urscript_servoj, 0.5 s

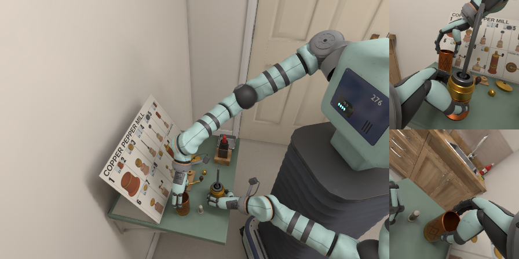R joints 58 15 -47 45 88 -59 -20, 583 -23 937, 0 0 -100, 50 87 0, 46, tips 12 11 104, 21 69 105, 5 70 105. L joints 19 18 -50 85 3 -28 107, 446 -38 888, 14 -80 -58, -99 -17 0, 47, tips 13 -11 105, 21 -70 105, 6 -70 105. Torso joints 389. Base. Camera 595 397 1686, -12 -70 -70, -98 20 -3
servoj([1.0138, 0.2570, -0.8184, 0.7867, 1.5325, -1.0336, -0.3504]) # right
rq_move(110) # right
set_thumb([0.012, 0.011, 0.104]) # right
set_index([0.021, 0.069, 0.105]) # right
set_middle([0.005, 0.070, 0.105]) # right
servoj([0.3385, 0.3095, -0.8752, 1.4915, 0.0544, -0.4928, 1.8741]) # left
rq_move(108) # left
set_thumb([0.013, -0.011, 0.105]) # left
set_index([0.021, -0.070, 0.105]) # left
set_middle([0.006, -0.070, 0.105]) # left
set_torso([0.389])
set_base([0.000, 0.000, 0.0000])

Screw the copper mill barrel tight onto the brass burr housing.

servoj([1.0233, 0.2895, -0.8155, 0.8559, 1.5460, -1.0860, -0.3006]) # right
rq_move(158) # right
set_thumb([0.016, 0.048, 0.092]) # right
set_index([0.018, 0.050, 0.101]) # right
set_middle([0.005, 0.050, 0.100]) # right
servoj([0.3369, 0.3096, -0.8748, 1.4941, 0.0528, -0.4938, 1.8739]) # left
rq_move(154) # left
set_thumb([0.016, -0.046, 0.094]) # left
set_index([0.018, -0.051, 0.102]) # left
set_middle([0.005, -0.051, 0.100]) # left
